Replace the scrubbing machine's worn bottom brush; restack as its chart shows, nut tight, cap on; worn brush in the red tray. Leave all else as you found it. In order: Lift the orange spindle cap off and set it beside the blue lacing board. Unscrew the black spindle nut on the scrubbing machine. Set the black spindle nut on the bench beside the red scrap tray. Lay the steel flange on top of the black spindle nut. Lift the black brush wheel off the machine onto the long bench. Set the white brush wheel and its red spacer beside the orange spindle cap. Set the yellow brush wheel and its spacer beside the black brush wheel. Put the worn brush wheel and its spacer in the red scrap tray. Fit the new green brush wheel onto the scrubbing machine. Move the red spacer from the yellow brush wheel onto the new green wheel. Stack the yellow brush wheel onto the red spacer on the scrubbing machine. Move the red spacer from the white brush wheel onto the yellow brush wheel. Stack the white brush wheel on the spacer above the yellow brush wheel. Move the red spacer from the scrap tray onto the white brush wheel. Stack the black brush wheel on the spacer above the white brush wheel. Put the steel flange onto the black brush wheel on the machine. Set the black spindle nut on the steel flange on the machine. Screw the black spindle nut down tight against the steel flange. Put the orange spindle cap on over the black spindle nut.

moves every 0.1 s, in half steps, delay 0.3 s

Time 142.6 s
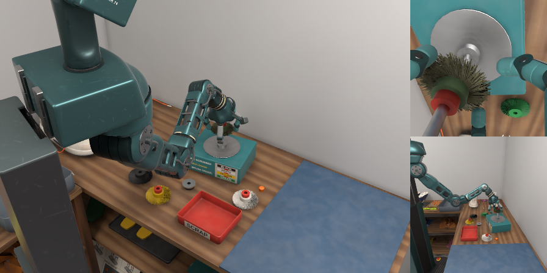C536 R513718554502598520408510462078t500444653i526515650m452528652e475687477

R502426499
R502430499
R500442500
R500456500
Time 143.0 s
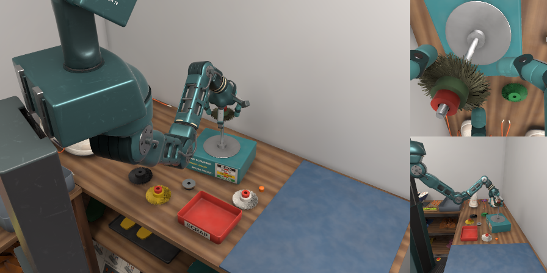C536 R513702554502598521408510462077t500444653i526515650m452528652e477682482

R500476500
hold
hold
R497498485
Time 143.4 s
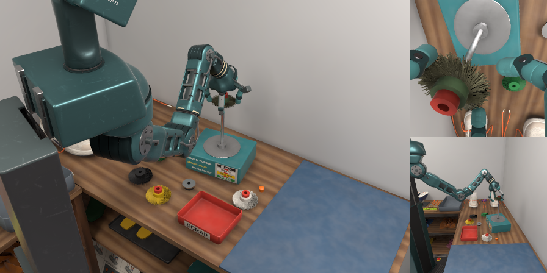C536 R513689554503598521408510462077t500444653i526515650m452527652e479676486

R495494466500498500500
R492494442500496500500
R490494423500494500500
R490504408500492500500
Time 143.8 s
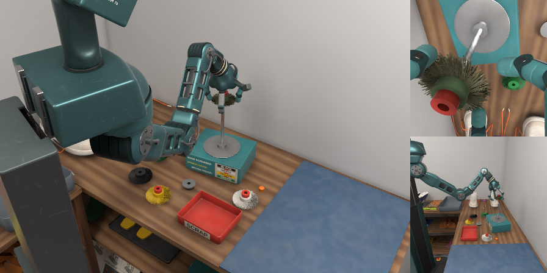C536 R513689553502598521408510462077t500444653i526515650m452527652e479676486

R489516401500490500500
R489536404500490500500
R489552411498490501500
R490566418498490501500
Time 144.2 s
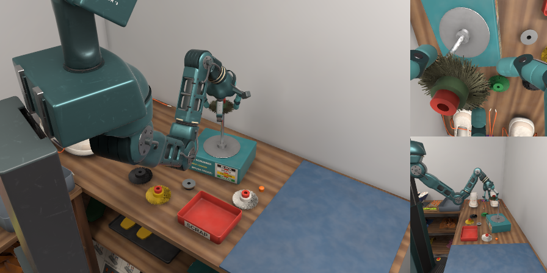C536 R510688537502598521410511458077t500444653i526515650m452527652e478684478

R491572427498488501500
R491576430500488500500
R492578432500490500500
R492578432500490500500
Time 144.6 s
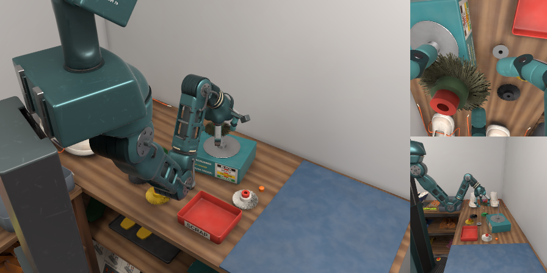C536 R508698518500598522413511452077t500444653i526515650m452527652e475697462

R492578432500490500500
R490578433500490500500
R491578434500490500500
R493576446500490500500
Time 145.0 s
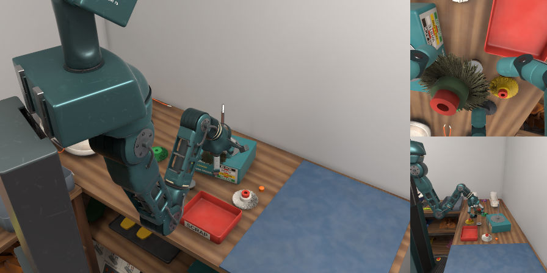C536 R505715503498598522418511445077t500444653i526515650m452527652e468707440

R496570461
R498556477500496500500
R498542491
R499522498
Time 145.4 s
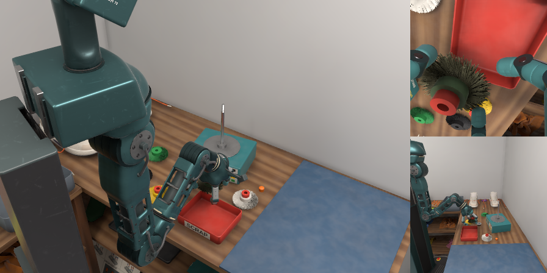C536 R503732489497598521422511438077t500444653i526515650m452527652e456710421

R500506500
hold
hold
hold
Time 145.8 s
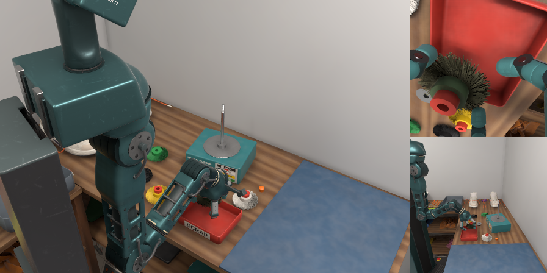C536 R503741486496598521423511437077t500444653i526515650m452527652e451709415

R490500507500496500500
R481500511500492500500
R478500514503490500500
R478498514503492500500
R486498508500494500500
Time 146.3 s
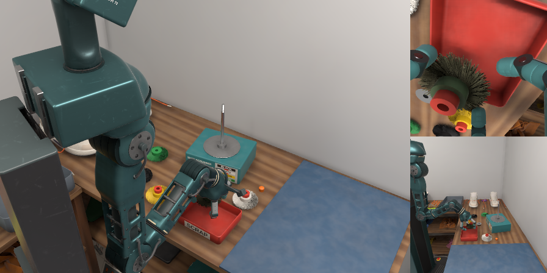C536 R502741487496598521424511436077t500444653i526515650m452527652e452709415

hold
hold
hold
R512500496500506500500
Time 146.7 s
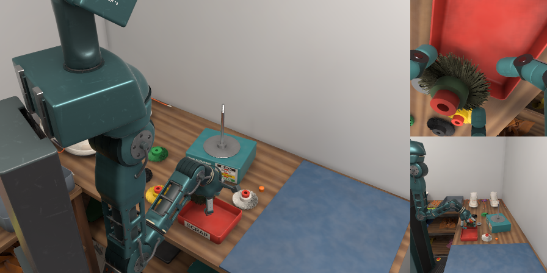C536 R498741490495597522428511432077t500444653i526515650m452527652e452709415

R523500491500510500500
R528500487500512500500
R525500487500510500500
R516500491500506500500
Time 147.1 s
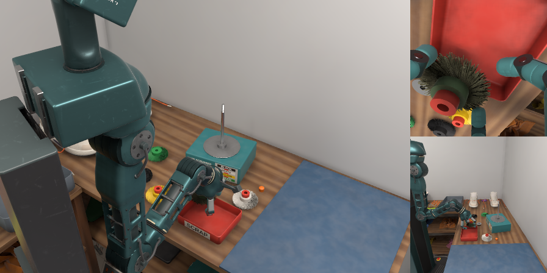C536 R499741489495598522426511433077t500444653i526515650m452527652e452709415

hold
hold
hold
R491500504500496500500
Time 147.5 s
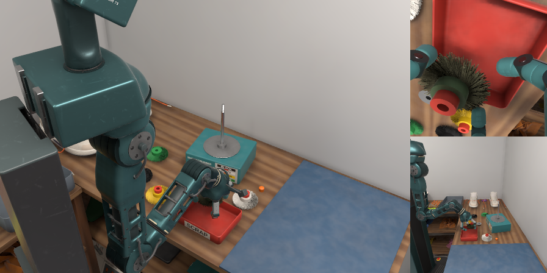C536 R504741487496597522422511438077t500444653i526515650m452527652e452709416

R482500509500492500500
R478498511500492500500
R480498510500492500500
R486500505
R494500502
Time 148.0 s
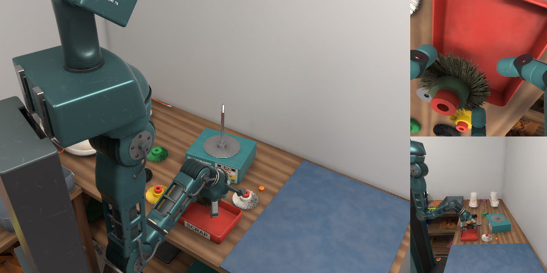C536 R502741488496598522424511436077t500444653i526515650m452527652e452709415

hold
hold
R514504495500504500500
R525510489500508500500
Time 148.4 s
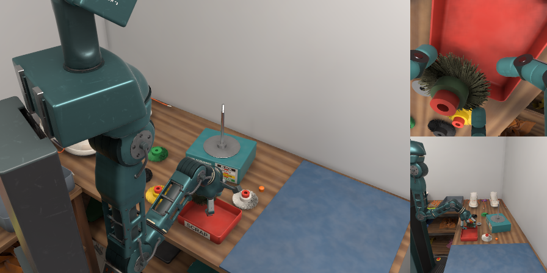C536 R499741489495598521427511433077t500444653i526515650m452527652e452709415

R522520489500508500500
R516530491500506500500
R509542496500504500500
R504550499
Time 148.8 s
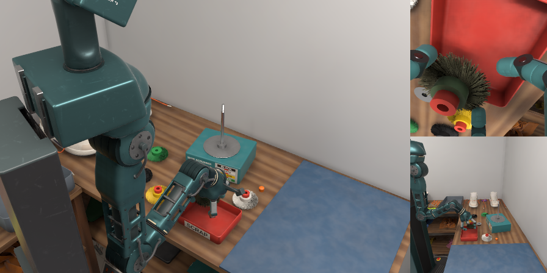C536 R502743488496598522424511436077t500444653i526515650m452527652e452709415

R500548500
R500540500499500498500
R498526501488500497500
R500512503476500495500t500510499m514492499
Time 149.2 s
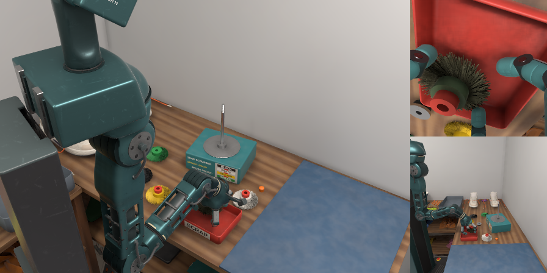C536 R504751487496598522423511438077t500444653i526515650m452527652e450709414

R501504504472500496500t500503500m505497500
R499504506475500496500t500499500m499500500
R500502503485500496500t500499500i501501500m499501500
Rt500499500i502501500m499501500
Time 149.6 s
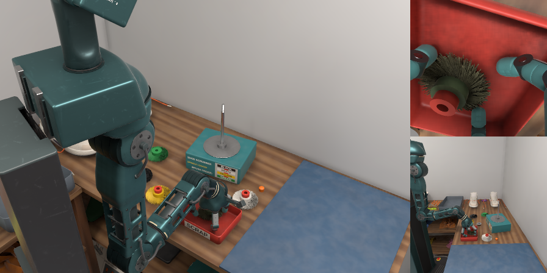C536 R504757487498599510423505437078t500444653i526515650m452528652e452710416

Rt500498500i503502500m498501500
Rt500495500i508504501m496503500
Rt500492500i515509502m494504500
Rt500495500i519511502m496502500
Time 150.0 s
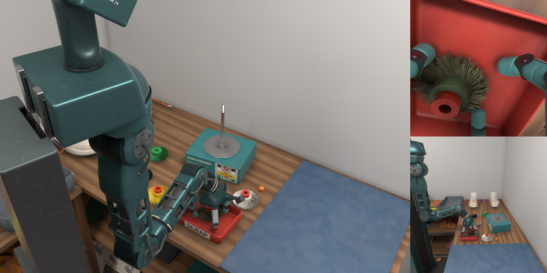C536 R504758487500600500423500436082t500442653i527516650m450529653e456710420

Rt500499500i517510502m499500500
Rt500502500m502499500
Ri506503500m503498500
R500490500t500503500m502499500
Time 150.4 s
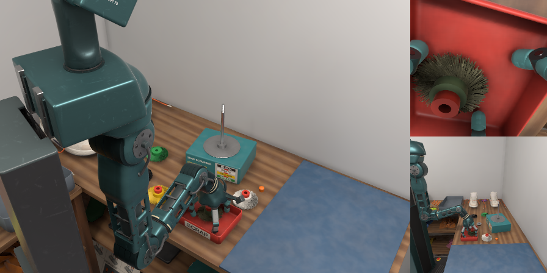C536 R504758487500600501423500436103t500435653i544525652m445532653e456710420

R500470500t500503500
R498444501t500499500i503502500m498501500
R498418501
R493408508
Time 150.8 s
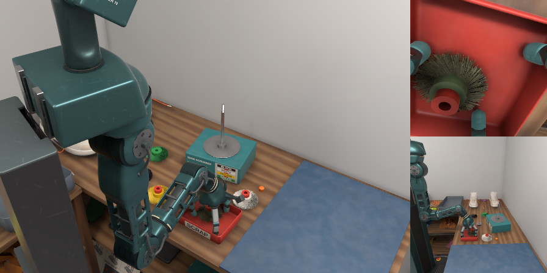C536 R504756487500600501423500436105t500438653i552530653m447530653e456710420

R481414521498498501500
R465432540
R448458558498496501500
R436478569
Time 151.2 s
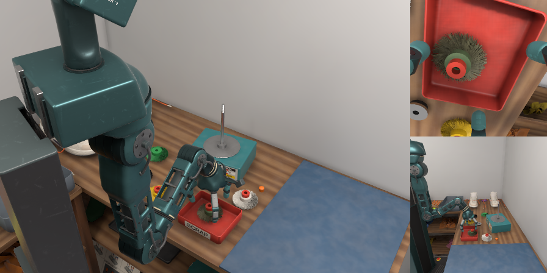C536 R502739488500600501423501436109t500437653i554531653m446531653e458710424

R432492572500496500500
R431496575500496500500
R431498575500496500500
R432500577501496502500
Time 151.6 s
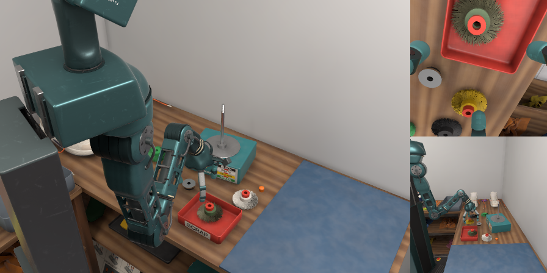C536 R493731499500600500424500435109t500437653i554531653m446531653e461709435

R435502580501496502500
R439504582501496502500
R442508583500496500500
R446512585500496500500
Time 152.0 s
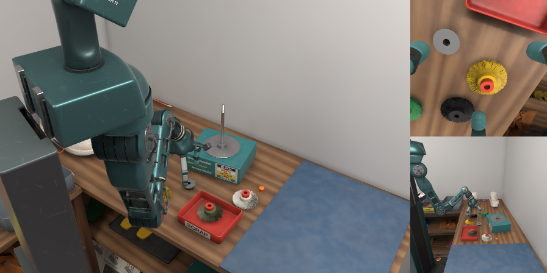C536 R477730518500600500427500432109t500437653i554531653m446531653e459706447

R451516588501496502500
R455518590503496500500
R460522591503494500500
R465524590
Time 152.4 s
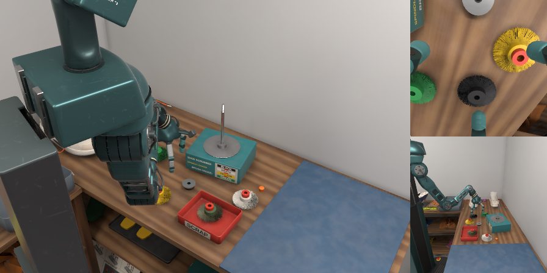C536 R464733537500600499429500430109t500437653i554531653m446531653e455700462

R469524587501496502500
R476526572
R485528548503498500500
R492524523
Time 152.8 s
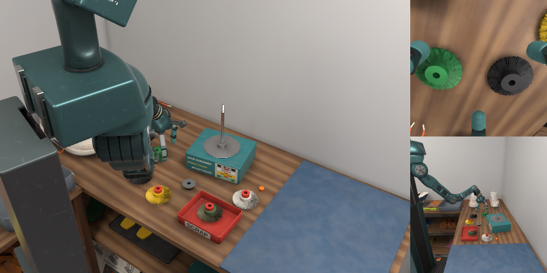C536 R456738556500600499431499428109t500436653i554531653m446531653e451689477

hold
R501502502
hold
hold
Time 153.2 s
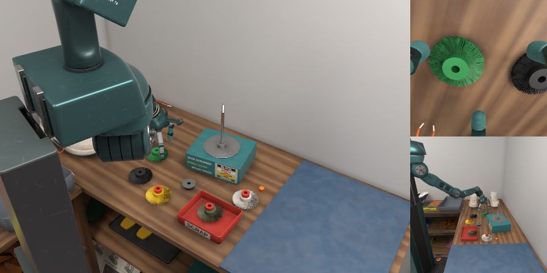C536 R453743565500600500432500427109t500436653i554531653m446531653e449679487

R500504500
R502516499e500518500
R502530499e500534500
R502536499e500540500
R498528501e500532500
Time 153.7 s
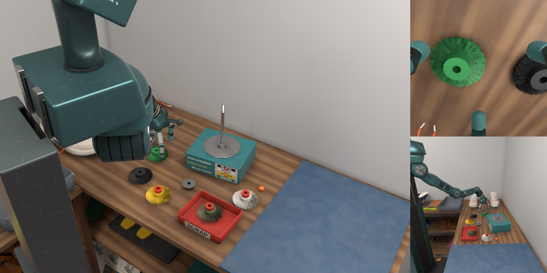C536 R453743566500600500432500427109t500436653i554531653m446531653e449678487

R498514501e500516500
hold
hold
hold
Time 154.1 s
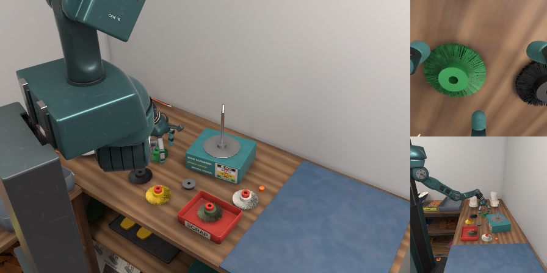C536 R453750566500600500432500427109t500436653i554531653m446531653e449686487

hold
R500522503
R499540506
R500542503
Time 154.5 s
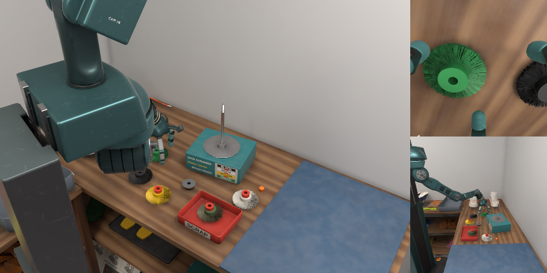C536 R453750566500600500432500427109t500436653i554531653m446531653e449686487

R501532502t500505500i498499500m502499500
R500520500t500510500i493496500m507496500
R500506500t500513500i490494500m510494500
Ri490494500m510494500
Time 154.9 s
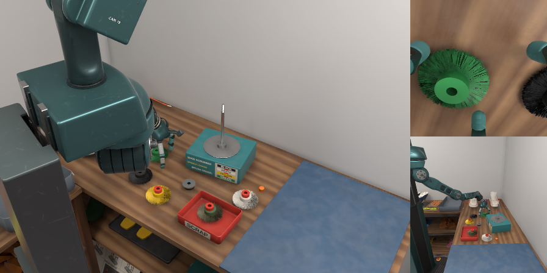C536 R453757566500600500432500427109t500436653i554531653m446531653e449683490

Rt500496500i499499500m503498500
Rt500501500i496498500m509495500
Rt500507499i491495499m514492499
Rt500511499i490494499
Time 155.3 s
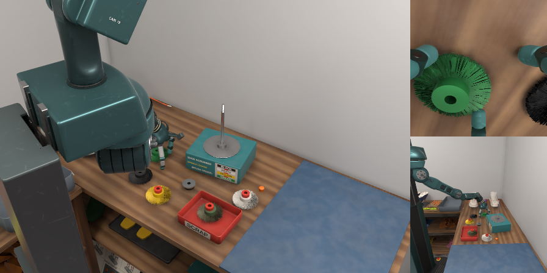C536 R453759566500600500432500427095t500445653i547527653m450529653e449682491

Rt500516499i488493498m516490498
Rt500516499m517490498
R500490500t500515499e500486503
R500474500m517489498e500470503
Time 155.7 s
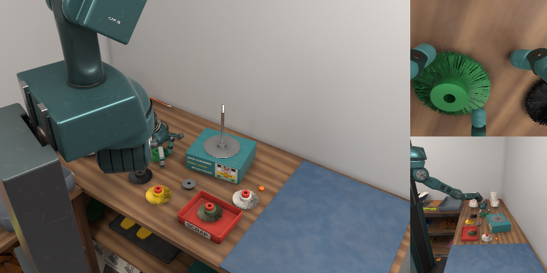C536 R453759566500600500432500427087t500443653i538522652m453527653e449682490

R500462500e500460503
R502466499e498464501
R502478499m517489498e498478501
R500492500m517489498e498494501
